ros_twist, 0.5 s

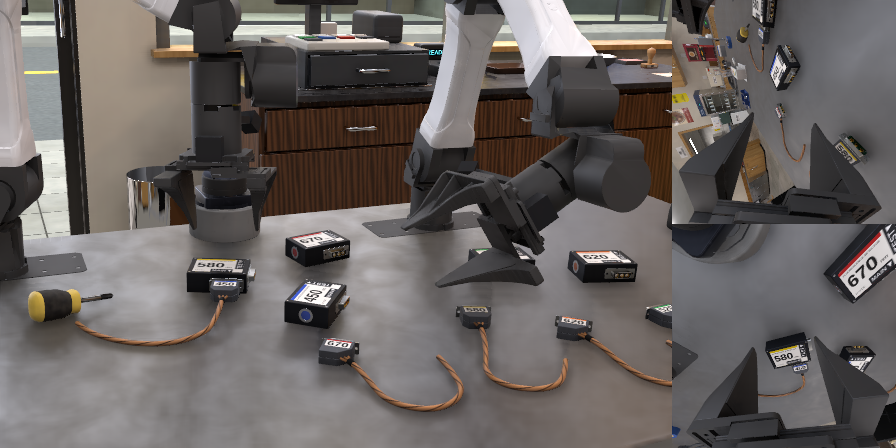R 141 -38 65, 11 -2 -99, 45 89 3, 75. L 344 132 76, -2 -86 -51, 20 50 -84, 75. Camera 1070 -301 385, -87 38 -32, 39 92 3

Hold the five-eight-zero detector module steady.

right_twist: {linear: {x: 0.048, y: -0.024, z: -0.023}, angular: {x: -0.07, y: -0.03, z: 0.12}}
right_gripper: {position: 0.075}
left_twist: {linear: {x: 0.000, y: 0.000, z: 0.000}, angular: {x: 0.00, y: 0.00, z: 0.00}}
left_gripper: {position: 0.075}
